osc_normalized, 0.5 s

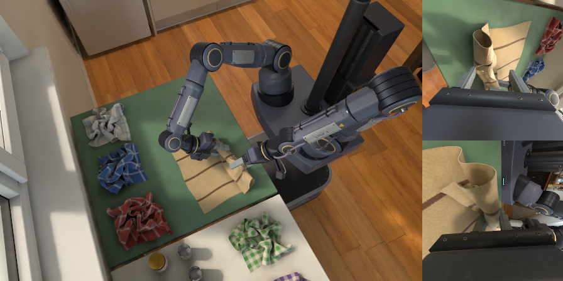R 411 38 842, -79 26 -56, -58 2 82, 26. L 387 131 869, 56 -26 -79, 81 -3 59, 76. Base. Camera 651 490 1867, -19 -44 -88, -90 44 -3

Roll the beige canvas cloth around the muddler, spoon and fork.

[0.000, 0.000, 0.000, 0.000, 0.000, 0.000, 0.69, 0.038, -0.013, -0.079, 0.006, 0.246, 0.006, -0.38, 0.000, 0.000, 0.000]
